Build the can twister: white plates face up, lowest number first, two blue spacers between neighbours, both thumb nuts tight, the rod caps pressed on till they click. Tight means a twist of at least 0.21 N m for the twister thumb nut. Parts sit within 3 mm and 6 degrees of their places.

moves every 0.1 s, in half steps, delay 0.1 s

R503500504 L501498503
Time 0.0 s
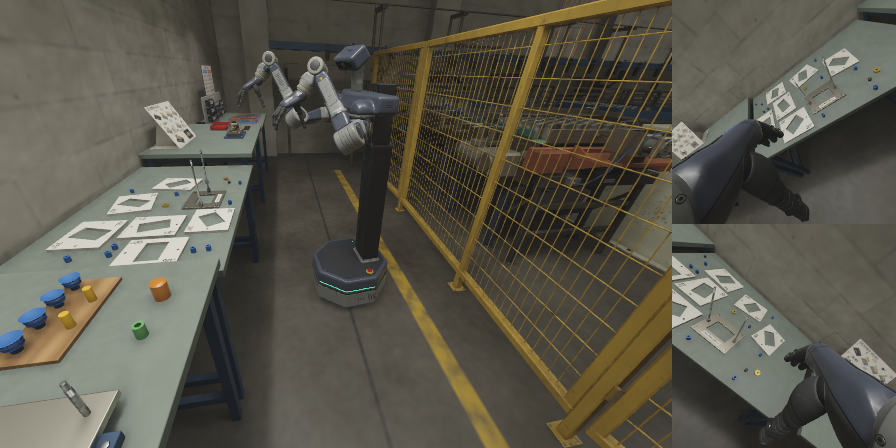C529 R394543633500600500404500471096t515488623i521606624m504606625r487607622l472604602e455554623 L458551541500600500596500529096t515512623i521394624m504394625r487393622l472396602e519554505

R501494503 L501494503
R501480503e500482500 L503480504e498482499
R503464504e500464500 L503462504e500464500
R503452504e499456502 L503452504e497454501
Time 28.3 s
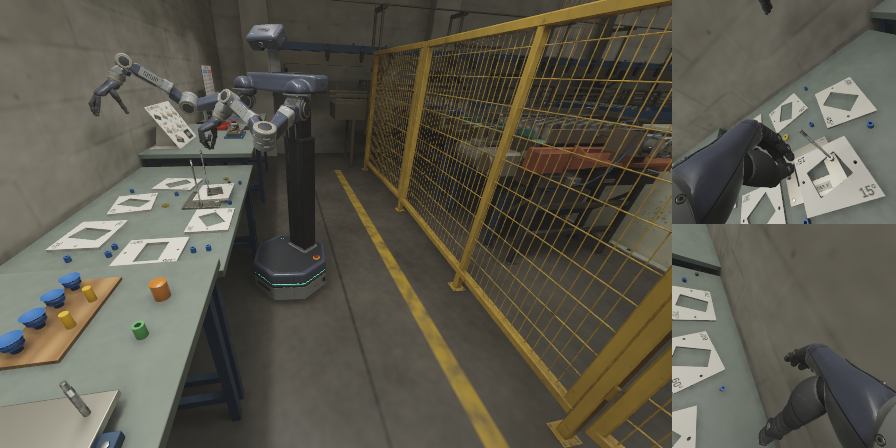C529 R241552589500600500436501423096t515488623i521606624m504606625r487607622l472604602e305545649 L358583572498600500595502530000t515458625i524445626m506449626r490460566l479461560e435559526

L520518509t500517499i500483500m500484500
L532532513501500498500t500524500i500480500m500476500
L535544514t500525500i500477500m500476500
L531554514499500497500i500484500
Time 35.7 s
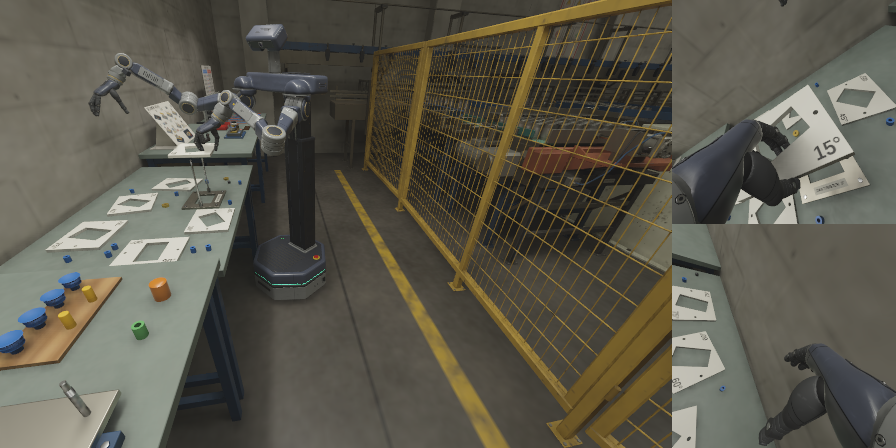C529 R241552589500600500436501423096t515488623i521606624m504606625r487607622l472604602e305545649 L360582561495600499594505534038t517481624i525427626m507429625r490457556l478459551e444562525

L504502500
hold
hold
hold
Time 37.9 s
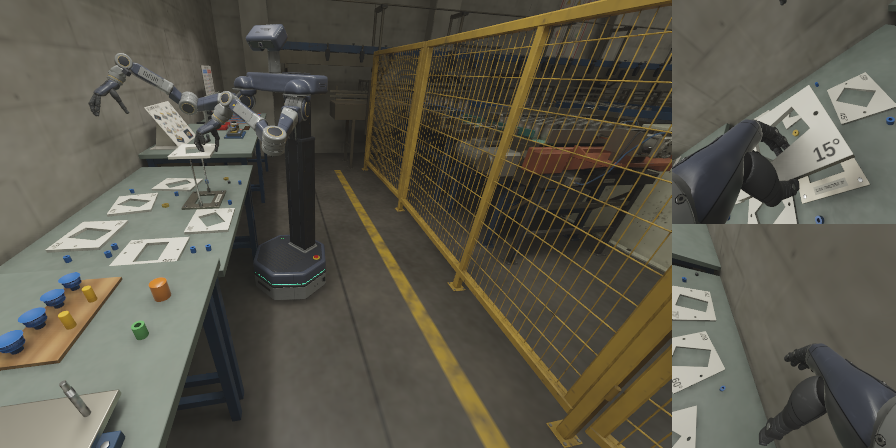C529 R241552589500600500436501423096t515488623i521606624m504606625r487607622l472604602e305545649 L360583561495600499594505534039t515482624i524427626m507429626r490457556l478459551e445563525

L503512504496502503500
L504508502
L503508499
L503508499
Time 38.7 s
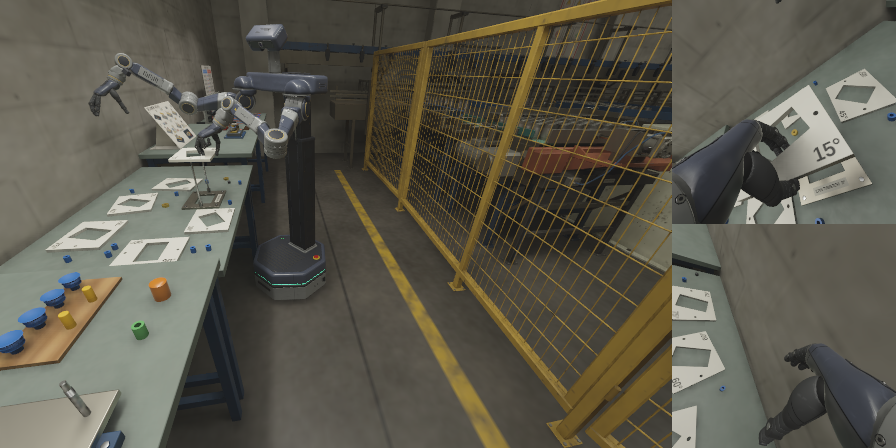C529 R241552589500600500436501423096t515488623i521606624m504606625r487607622l472604602e305545649 L360588561494600497594506533039t515482624i524427626m507429626r490457556l478459551e446566525

L504504500
L504514500500500500500
L504516500
L504516500
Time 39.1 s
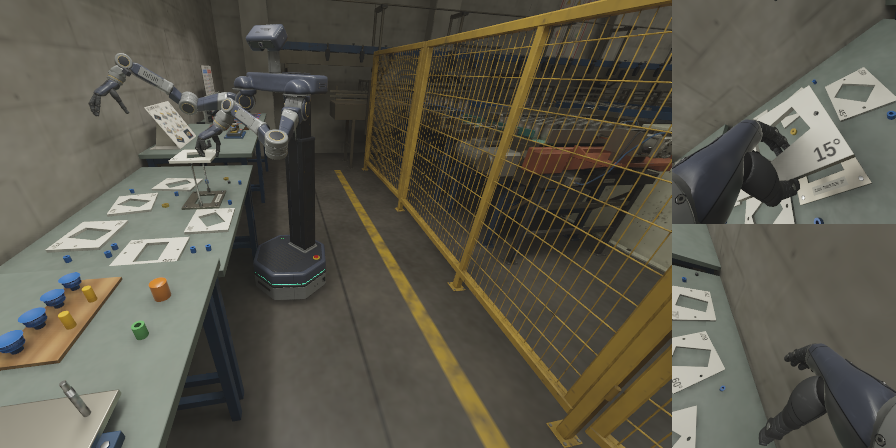C529 R241552589500600500436501423096t515488623i521606624m504606625r487607622l472604602e305545649 L360589561495600497594506532039t515482624i524427626m507429626r490457556l478459551e447567526

L504512502
L502508501
hold
L501500498
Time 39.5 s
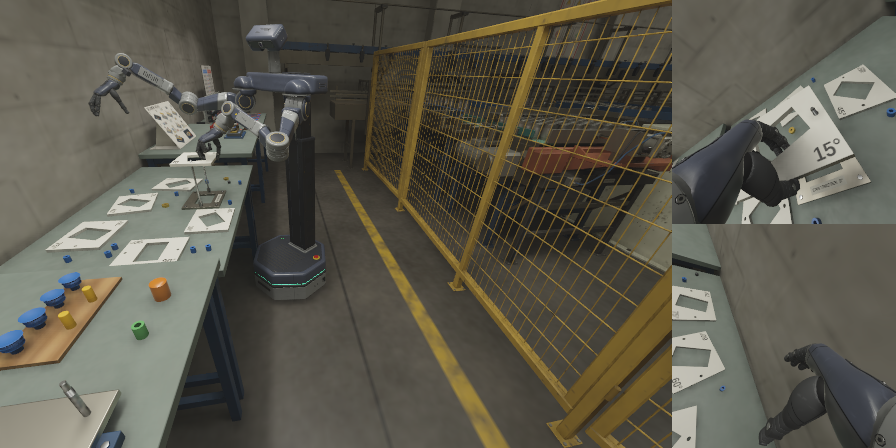C529 R241552589500600500436501423096t515488623i521606624m504606625r487607622l472604602e305545649 L360593561495600497594506532039t515482624i524427626m507429626r490457556l478459551e448569526

L503498499e504494497
L507496499
L508496502
L506498505
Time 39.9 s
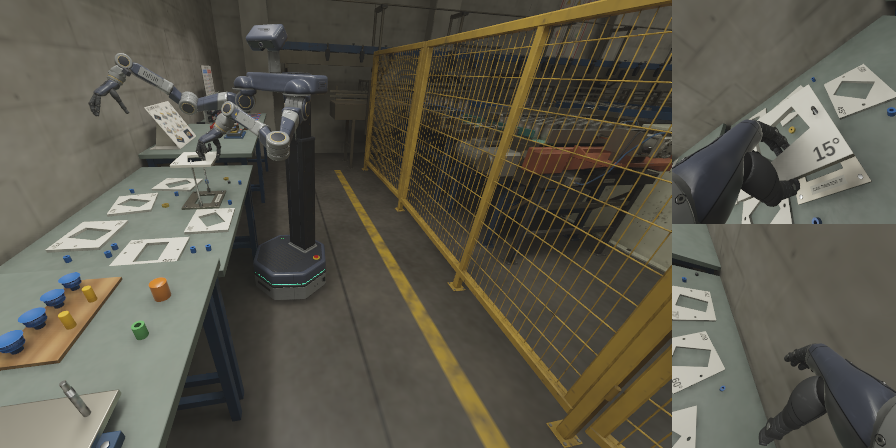C529 R241552589500600500436501423096t515488623i521606624m504606625r487607622l472604602e305545649 L360593561495600497594506532039t515482624i524427626m507429626r490457556l478459551e448568526

L504498506
L502498505
L502498501
hold
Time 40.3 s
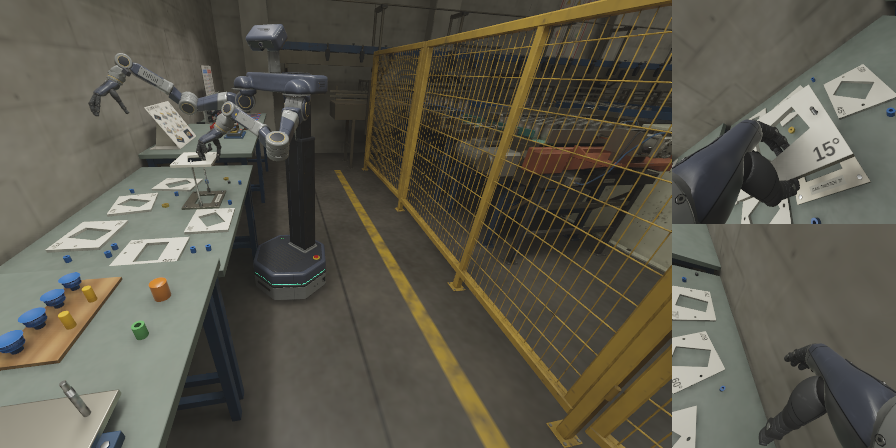C529 R241552589500600500436501423096t515488623i521606624m504606625r487607622l472604602e305545649 L360593561495600497594506532039t515482624i524427626m507429626r490457556l478459551e448568526

L504500500
L504502500
L503502499
hold
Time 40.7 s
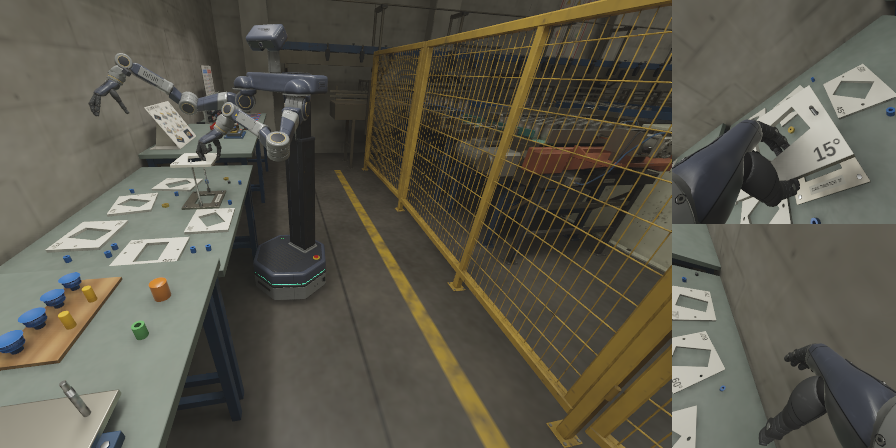C529 R241552589500600500436501423096t515488623i521606624m504606625r487607622l472604602e305545649 L360594561495600497594506532039t515482624i524427626m507429626r490457556l478459551e448569526

hold
hold
L504516502
L504538502502500501500
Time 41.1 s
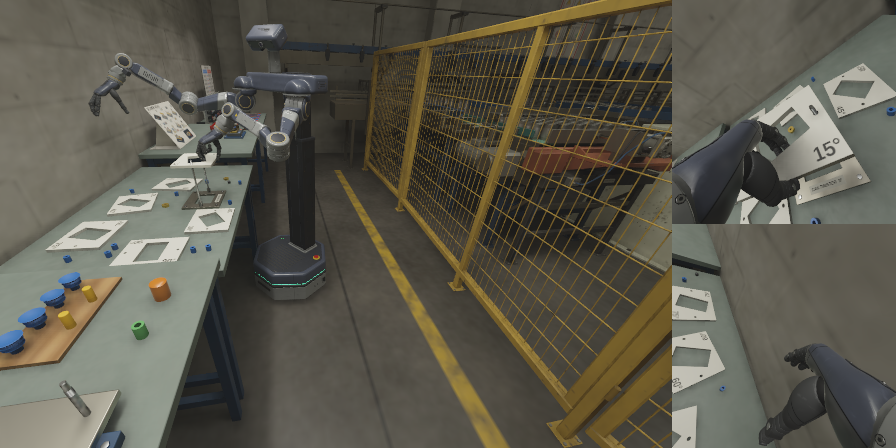C529 R241552589500600500436501423096t515488623i521606624m504606625r487607622l472604602e305545649 L360594561495600497594506532039t515482624i524427626m507429626r490457556l478459551e448569526

L504558500
L504570502e526534514
L504574502501500503500e527534517
L504576500e526536519
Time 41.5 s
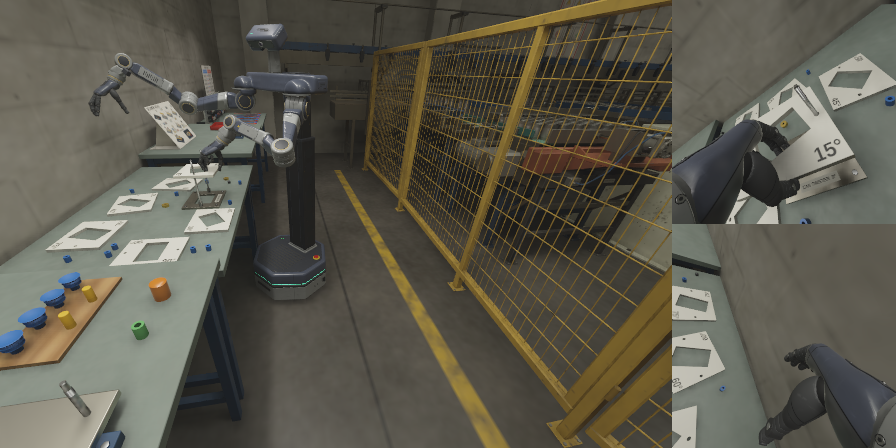C529 R241552589500600500436501423096t515488623i521606624m504606625r487607622l472604602e305545649 L360608561495600498595505532039t515482624i524427626m507429625r490457556l478459551e453576529

L504578500e526536521
L504578502t505467491m499517493e520534523
L504572502502500501500
L504562502
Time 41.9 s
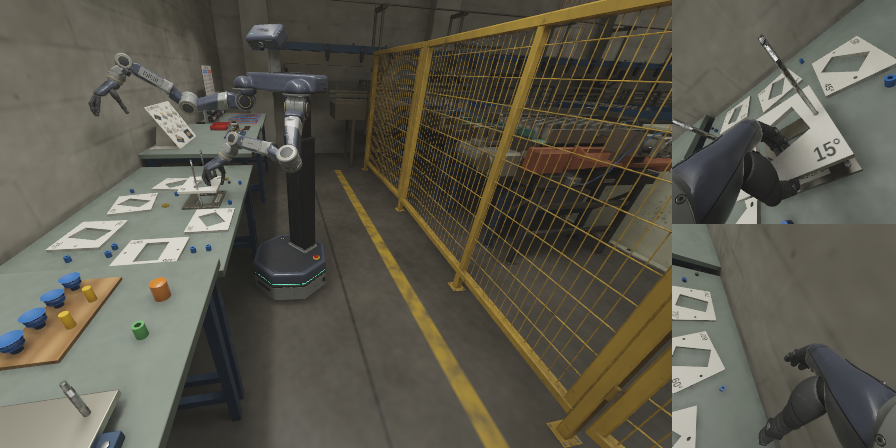C529 R241552589500600500436501423096t515488623i521606624m504606625r487607622l472604602e305545649 L360626561495600499595505532039t515482624i524427626m507429625r490457556l478459551e458583533

L505546503
L504532500
L504516502
hold
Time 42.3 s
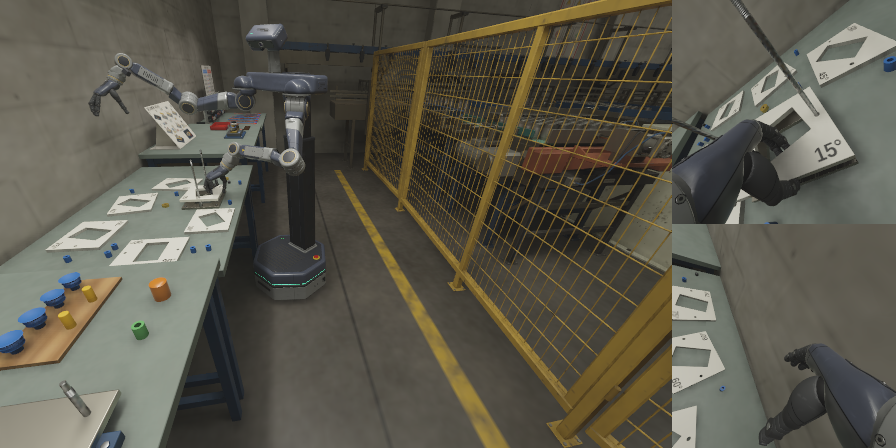C529 R241552589500600500436501423096t515488623i521606624m504606625r487607622l472604602e305545649 L360636561495600500595505532039t515482625i524427626m507429625r490457556l478459551e460588537

hold
L504498502t503475494i499514497m499513496
Lt501491499i500505499m500504499
Lt500501500i500499500m500499500
Lt500502500i499498500m500498500
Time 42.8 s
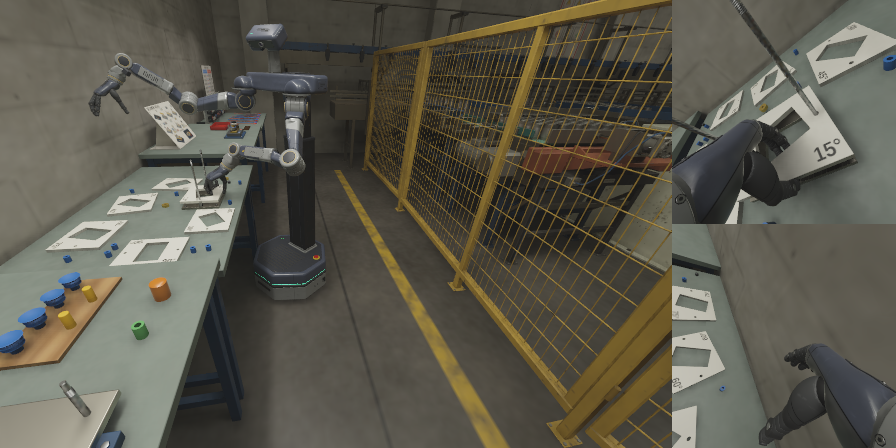C529 R241552589500600500436501423096t515488623i521606624m504606625r487607622l472604602e305545649 L360636561495600500595505532041t515483625i524426626m507428626r490457556l478459551e460588537

Lt500503500i499497500m500497500
Lt500504500i500497500m500497500
Lt500508499i500491499m500490499r500500503l500501501
Lt500506500i500493500r500501504l501502505
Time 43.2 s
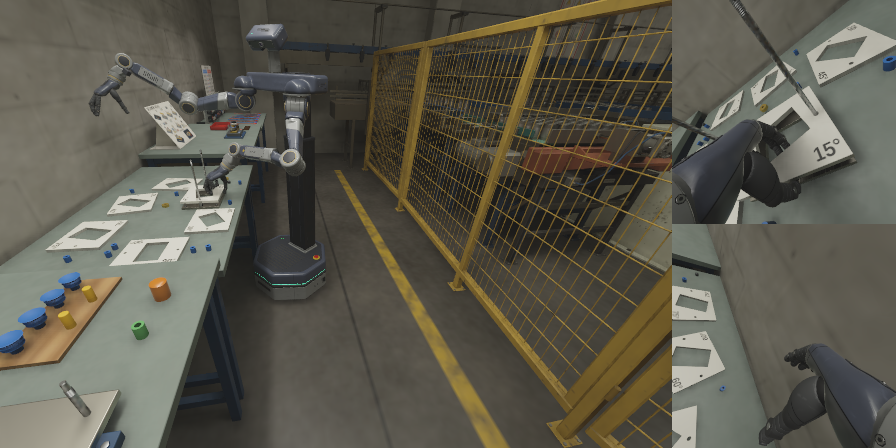C529 R241552589500600500436500423096t515488623i521606624m504606625r487607622l472604602e305545649 L360636561494600500595505532049t515487625i524422626m507424626r490457556l478459551e461588537

Lt500503500m500494500r500502507l500501504
Li500499500r500501504l500501503
L503496499t500499500r499499503l500500502
L504480500r500500502
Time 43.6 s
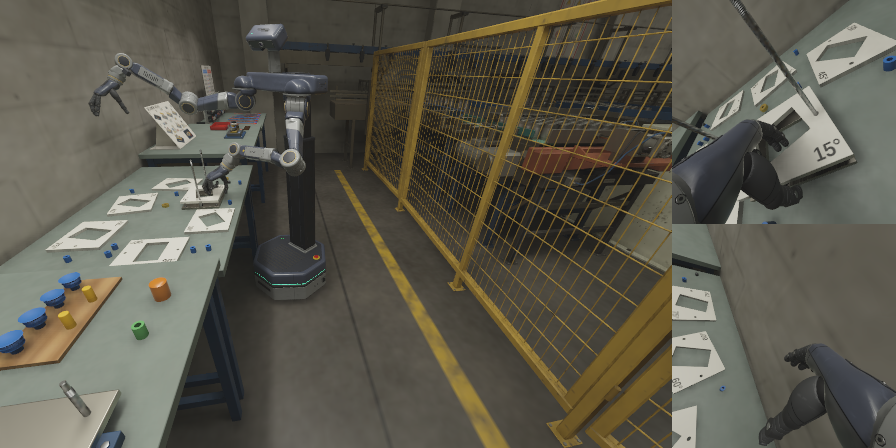C529 R241552589500600500436501423096t515488623i521606624m504606625r487607622l472604602e305545649 L360636561494600500595505532061t515491624i524416626m507416625r490459562l478460555e461588537

L506462501t500499500r500500502l501500502e495482487
L519452507e503480484
L536448512r500500502l500500502e517484488
L555454519r500501501e536490495
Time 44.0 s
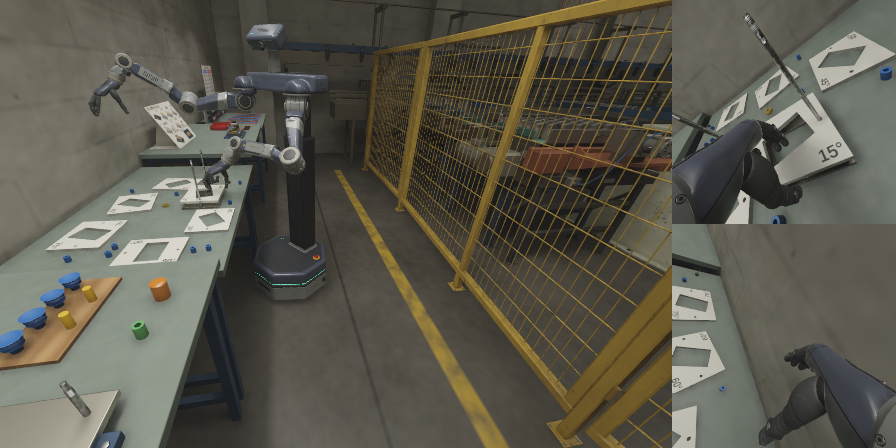C529 R241552589500600500436500423096t515488623i521606624m504606625r487607622l472604602e305545649 L362629562494600500595506532060t515490624i524416626m507416626r490459564l479461558e461586535

L567462522r500501501l500500501e547494500
L560472519e541494502
L544482514e529494500
L523492508
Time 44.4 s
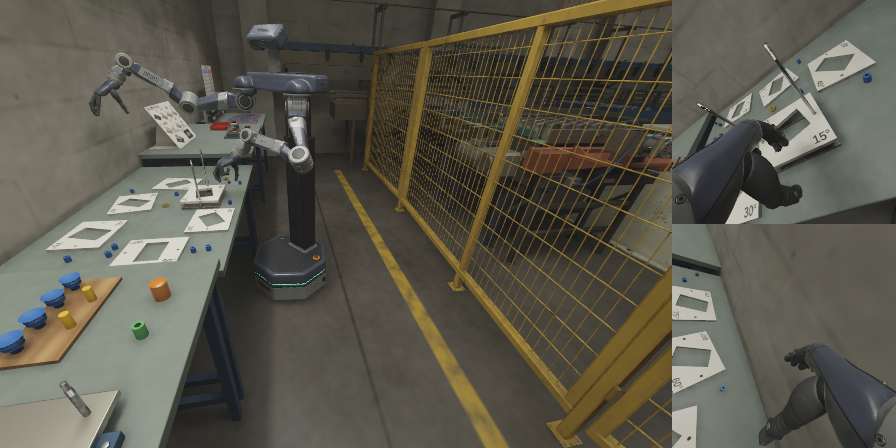C529 R241552589500600500436500423096t515488623i521606624m504606625r487607622l472604602e305545649 L374620566494600500594506532060t515490624i524416626m507416626r490460566l478461559e470584535

L507498503
hold
hold
hold
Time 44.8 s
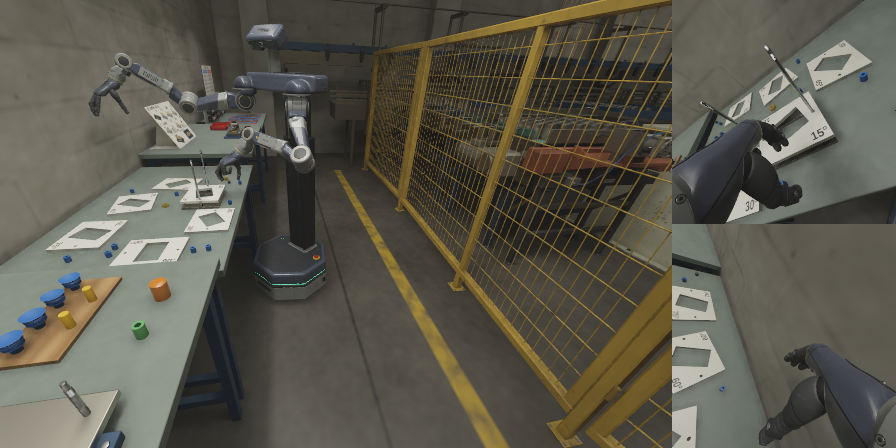C529 R241552589500600500436501423096t515488623i521606624m504606625r487607622l472604602e305545649 L377619566494600500595506532060t515490624i524416626m507416626r490460566l478461559e472584535

Lt500502500i499497500m499505498
Lt500509501i497490501m498519489
Lt500516500i494483500m499537469
Lt500518499i494483498m500532461
Lt500513498i495490497m501517464
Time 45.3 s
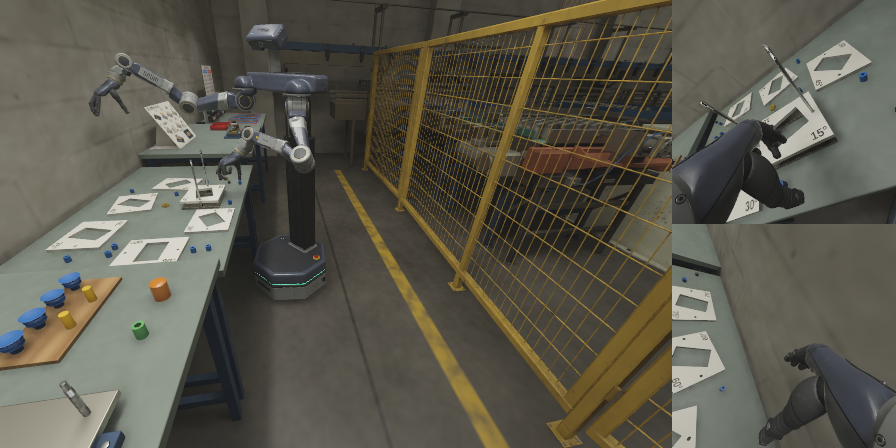C529 R241552589500600500436500423096t515488623i521606624m504606625r487607622l472604602e305545649 L377619567494600500595505532063t515500625i520404626m505440611r490460566l478461559e472584535

hold
Lm501501492
Lm501500497
Lm500500499
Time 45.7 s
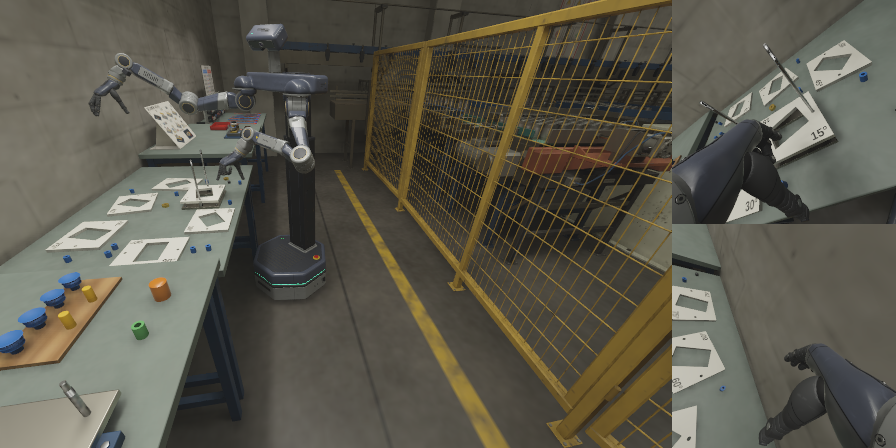C529 R241552589500600500436501423096t515488623i521606624m504606625r487607622l472604602e305545649 L377619566494600500595505532071t515512623i516396624m506457575r490460566l478461559e472584535

Ri499500500m500493500r500499500
Ri497500500m500467494r500480501l501492504
Ri495500500m501445473r501448487l503463506
Rm502451457r502438457l507439486
Ri497500500m502474462r502461448l506448460
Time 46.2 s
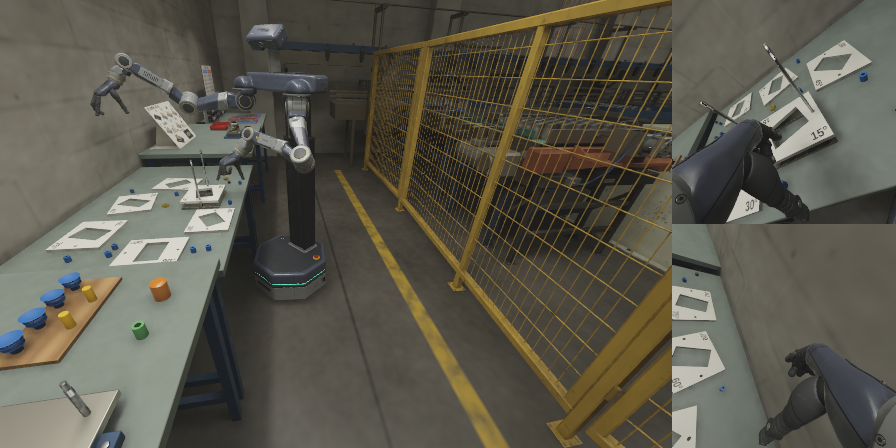C529 R241552589500600500436501423084t515488623i518605624m504569616r488580621l473590608e305545649 L377619566494600500595505532071t515513623i516396624m506457574r490460566l478461559e472584535

Rm501493480r502488463l504476457
Rm500498493r501499488l500497472
Rm500500495r500500498l500500492
Rr500500498l501500498
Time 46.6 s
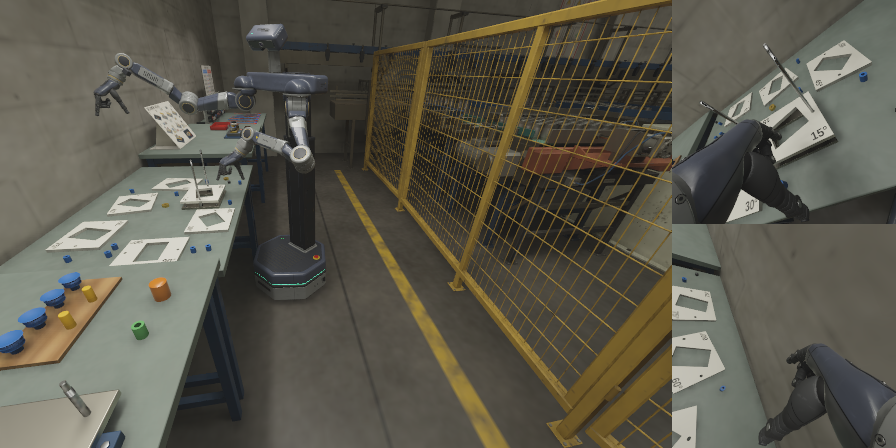C529 R241552589500600500436500423071t515488623i515605624m506544579r490540569l479538567e305545649 L377619567494600500595505532071t515513623i516396624m506457574r490460566l478461559e472584535

Rr500501497l501500498
Rr500500498l500501497
Rr500500499l500500499
R512508499498502499500t500508501i500487501 L503500488502496501500t500487502i499508501
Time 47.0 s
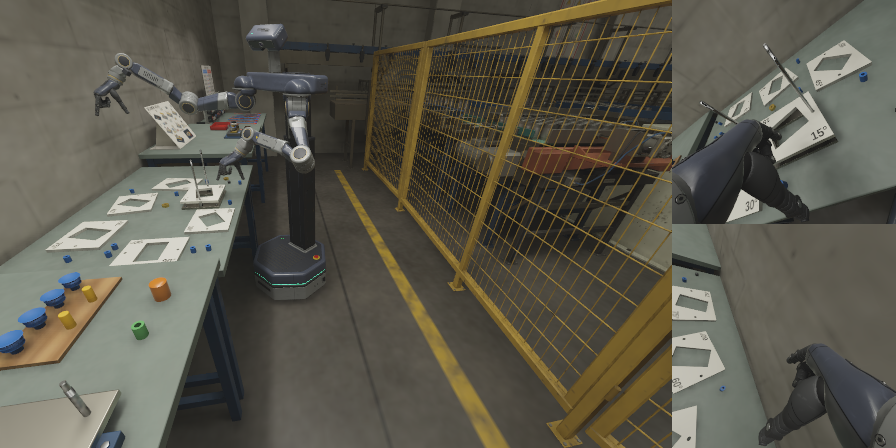C529 R241552589500600500436501423072t515488623i515605624m506544575r490540567l479539560e305545649 L377619567494600500595505532071t515513623i516396624m506457574r490460566l478461559e472584535

R524524496497504496500t500512501i500484501 L506500468504490502500t500483502i499512501
R539544492495508496500t500513501i500486501l500500499 L508502444505484503500t500486501i500511500
R554562488492510494500t500513500i500487500 L510504421507480503500t500490500
R567578485489512490500t500513500i500487500 L511504401508474506500t500491499i500508499
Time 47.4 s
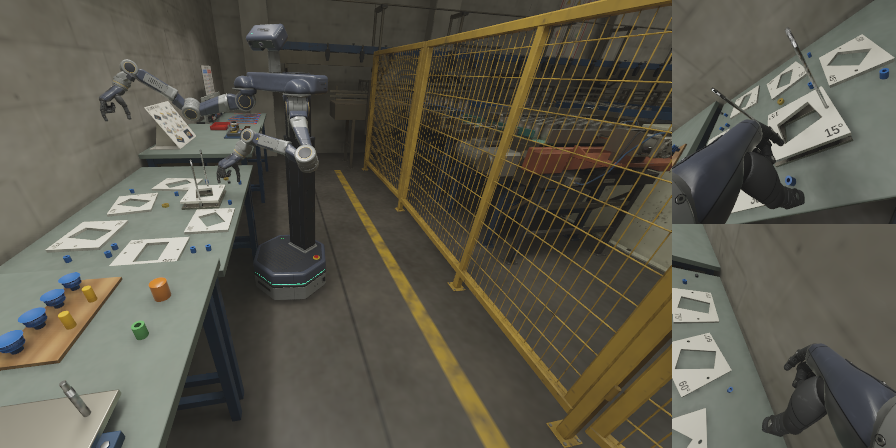C529 R247559588503600497433500426050t515501624i515588625m506544575r490540567l479539560e306553651 L377620557493600502591505541048t515496625i515410626m506457574r490460566l478461559e476583536

R575588482490516489500t500513500i500489500 L513504387510468507500t500489500i500512500e540490508
R580594480490516489500t500512500i500490500 L514504381510466507500t500489500i500512500e531488504
R582596481488516488500t500510500i500495500 L514506376510466507500t500490500i500512500
R582596481488516488500t500501500i500499500 L513506378510468507500t500492500i500505500
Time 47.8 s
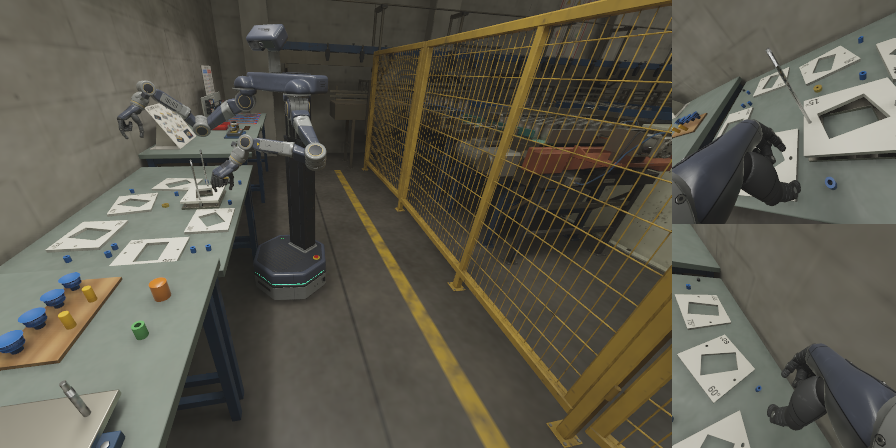C529 R263579583510599488425499434026t515517624i515573625m506544575r490540567l479539559e313575654 L380621532487599508579505562029t515483625i515423625m506457574r490460566l478461559e485581537

R582596481488516488500t500509499i501488498m500500498r500500498l500501499e568586514 L514504381510468507500t500499500i500505500
R582596481487516490500t500502500i500497500m500500499r500500499l500501500e576582518 L515504379510466507500t500498500i500503500
R579596482486516491500t500502500i500498500 L515506379507466508500t501494499i501509499m500500499r500500499
R579596482486514491500t500500501i499504501m500500501r500500501l500500501 L514506381507466510500t500498500i500502500m500499500r500500501e483496490
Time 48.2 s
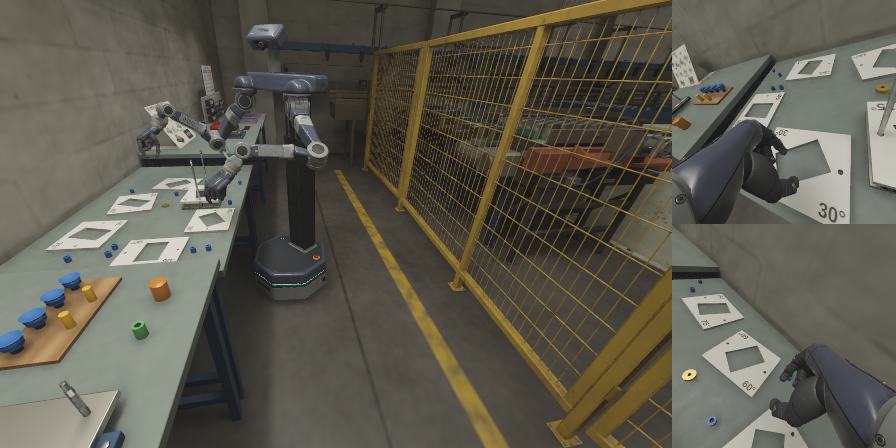C529 R281601578515596476417499445017t515523624i516567625m506544573r490540565l479539559e328595657 L382622505480597512560503580021t515478625i515429625m506457574r490460566l478461559e486580537

R581596483485514491500t500501500 L514506381506466511500r500500501e477494487
R574592484486514491500 L514504381504466511500m500500501e472494485
R559582488490512493500 L513504382504464511500e465492481
R541570493493508497500 L511506382504464511500e457488480
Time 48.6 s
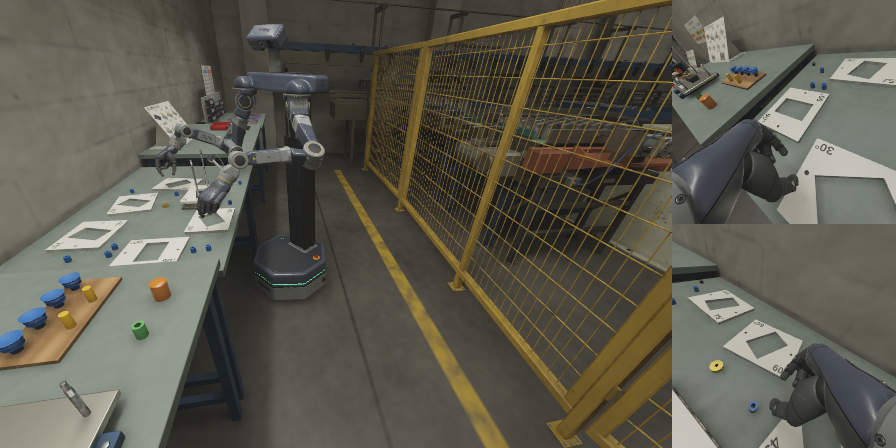C529 R296619574518592465412500453018t515523624i515570626m506544574r490540566l478539560e351610661 L384624481471595511541502591019t515477625i515430625m506456574r490460567l478461559e482579534

R519554498496504498500 L510506383504466511500r500500499e449482476
R506534501 L510508394502470510500
R501514503 L508514411502472510500
L506522441501480507500
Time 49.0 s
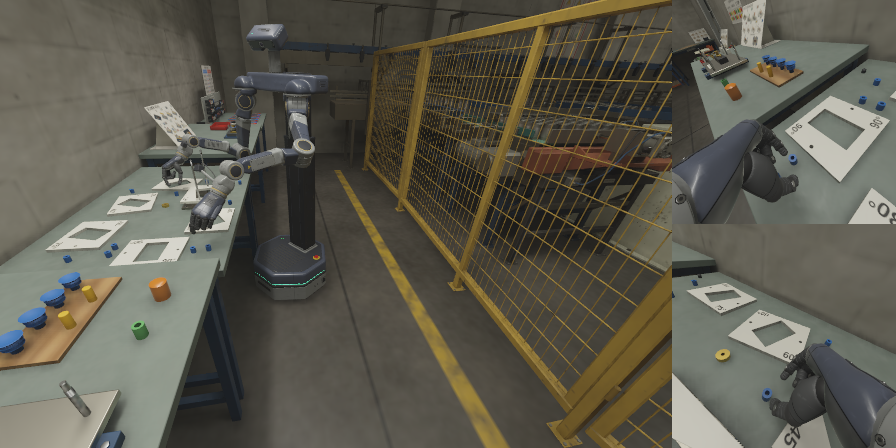C529 R302632572518591462410500457018t515524624i515570626m506544574r490540566l478539560e361613662 L387626453460591506514500599019t515477625i515430625m506457575r490460566l478461559e471575530

L504528473
L501526494498498499500
L499514502
L498504504
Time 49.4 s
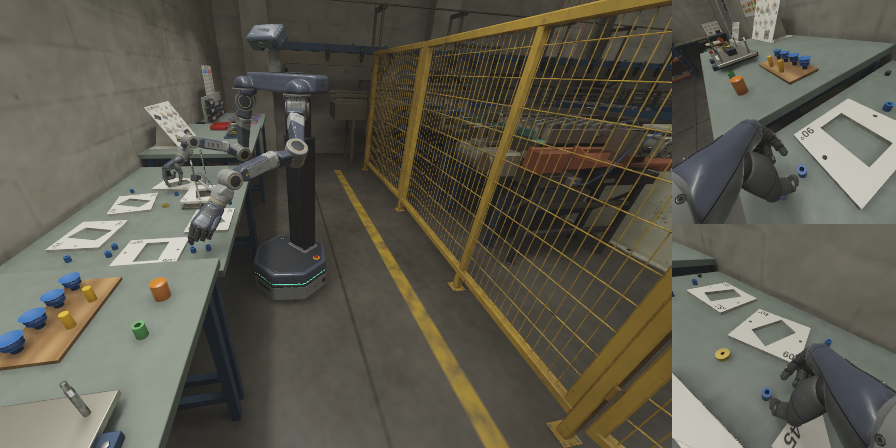C529 R302632572518591462410500457018t515524624i515570626m506544574r490540566l478539560e361613662 L387631446458590504508499600019t515477625i515430625m506457575r490460566l478461559e465576529

hold
hold
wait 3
R497500501 L498496504
hold
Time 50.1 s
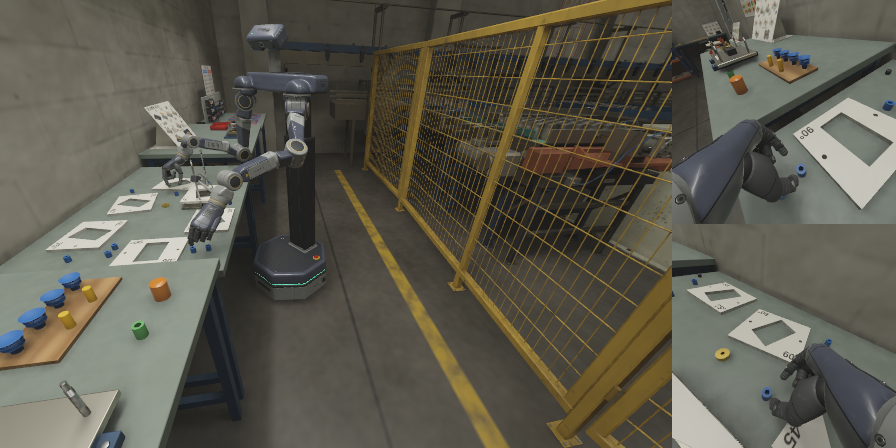C529 R302632572518591462410500457018t515524624i515570626m506544574r490540566l478539560e361613662 L387632446458591503508500600019t515477625i515430625m506457575r490460566l478461559e464576529

hold
hold
R504512497 L496512505
R507528490 L489528504
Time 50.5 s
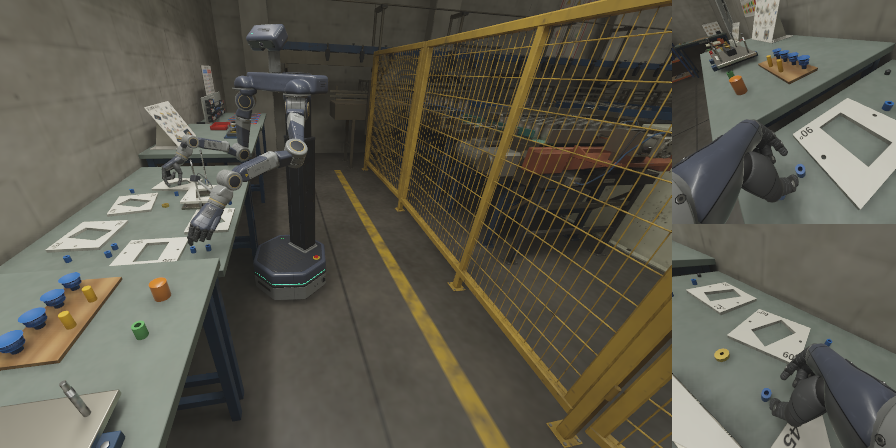C529 R301632572518591462410500457018t515524624i515570626m506544574r490540566l478539560e361613662 L387632446458591503508500600019t515477625i515430625m506457575r490460566l478461559e464576529

R509536486 L485536504
R508538488 L483536503
R507532490 L487532505
R506524492 L489524504
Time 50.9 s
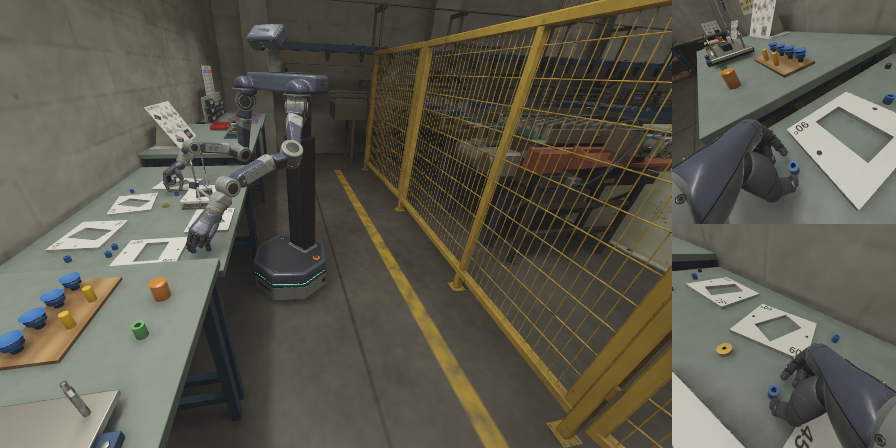C529 R303639569518591462410500457018t515524624i515570626m506544574r490540566l478539560e362613662 L384639447458591504508500600019t515477625i515430625m506457575r490460566l478461559e459578530

R504514495 L494512504
L496504503
hold
hold
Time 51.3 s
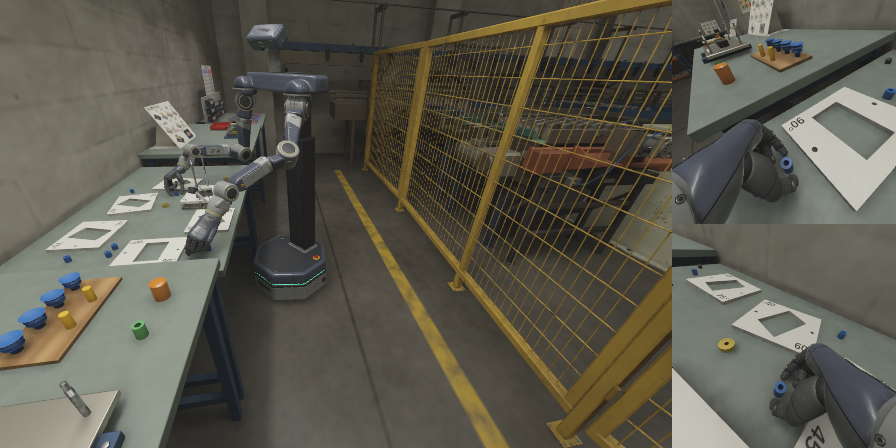C529 R304643568518591462410500457018t515524624i515570626m506544574r490540566l478539560e363613662 L382643447458591503508500600019t515477625i515430625m506457575r490460566l478461559e455578530

hold
R500502500t500505500i500494500 Lt500494500i500505500
hold
Ri500493500 Lt500494500i500505500
Rt499504500i500493500 Lt499494500i500505500
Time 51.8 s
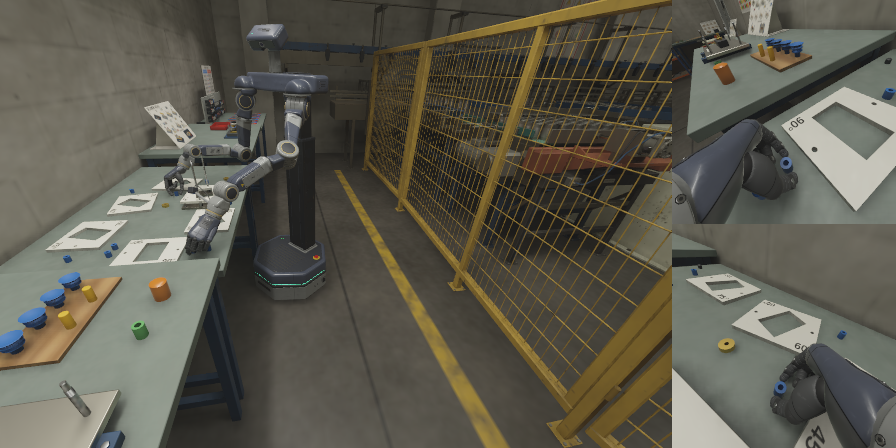C529 R304643568518591462410500457012t516527624i515566626m506544574r490540566l478539560e363613662 L382643447458591503508500600013t516473625i516434626m506457575r490460566l478461559e455578530

Rt499504500i500493500 Li500505500
Rt500504500i501492499 Lt499494500i500506500
Rt500504500i501492499 Lt499493499i500506500
Rt500503499i501495498 Lt499497499i500502499
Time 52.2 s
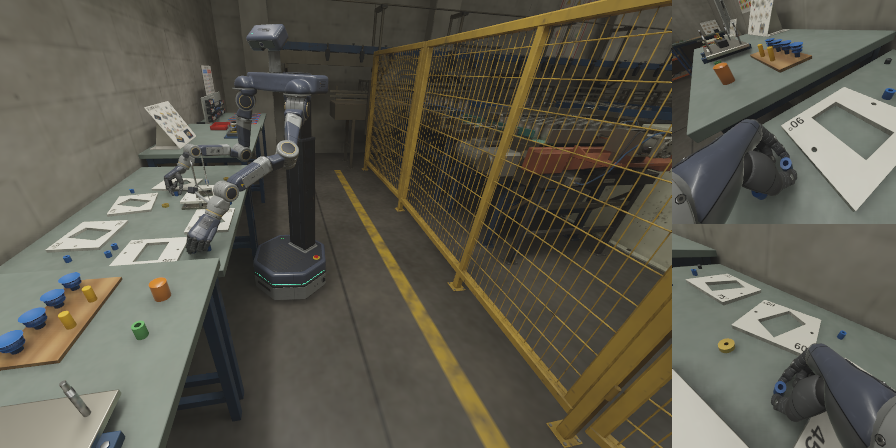C529 R303643568518591462410500457006t515530625i515560626m506544574r490540566l478539560e363613662 L382643447458590503508500600006t516469625i516439626m506457575r490460566l478461559e455578530

R502504501t500508498i501491497m500500498r500500498l501500498 Lt499493498i501506498m500500499
Rt500513496i502487495m500500497r500500497 Lt500488496i502511496m500500497r500500497l501500497
Rm500500497r500500497l501500497 Lt500486496i502512496
R502500501t500514496i502487496m500500497r500500497 L501496503m500500497r500500497
